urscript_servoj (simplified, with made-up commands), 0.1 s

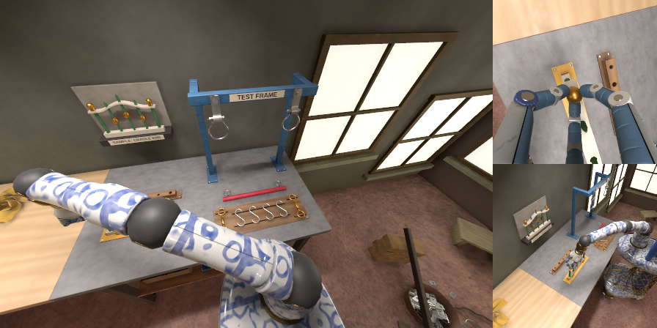R joints -63 58 -8 38 2 64 106, 416 631 173, 25 23 -94, 70 -71 1, 17, tips 0 -17 146, 14 8 146, -14 7 147. Torso joints 503. Base. Camera 2 160 728, 68 -18 -71, -24 -97 2
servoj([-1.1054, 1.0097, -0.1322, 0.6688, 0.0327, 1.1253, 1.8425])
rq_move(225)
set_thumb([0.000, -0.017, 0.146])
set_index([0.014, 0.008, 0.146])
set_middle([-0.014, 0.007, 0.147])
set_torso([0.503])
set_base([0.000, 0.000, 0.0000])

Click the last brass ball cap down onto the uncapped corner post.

servoj([-1.1074, 1.0038, -0.1330, 0.6938, 0.0317, 1.1058, 1.8429])
rq_move(252)
set_thumb([0.000, -0.007, 0.141])
set_index([0.000, 0.000, 0.138])
set_middle([0.001, -0.001, 0.138])
set_base([0.000, 0.000, -0.0002])
